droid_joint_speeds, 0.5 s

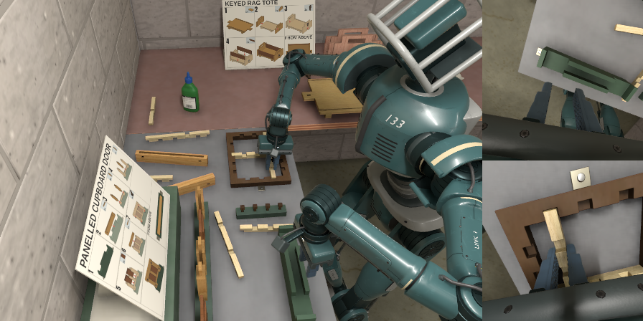R joints 36 64 -62 133 55 -87 -17, 312 -241 871, 8 -1 -100, 98 -17 8, 14. L joints 89 62 -78 118 -86 100 -124, 395 261 1060, 0 0 -100, 0 -100 0, 32. Torso joints 440. Base. Camera 670 713 1871, -18 -70 -69, -97 25 1

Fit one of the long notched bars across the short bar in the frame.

[0.03, -0.05, 0.01, -0.13, 0.15, -0.03, -0.09, 1.00, 0.00, 0.00, 0.00, -0.01, 0.00, 0.00, 0.00, 0.71, 0.000, 0.000, 0.000, 0.000]
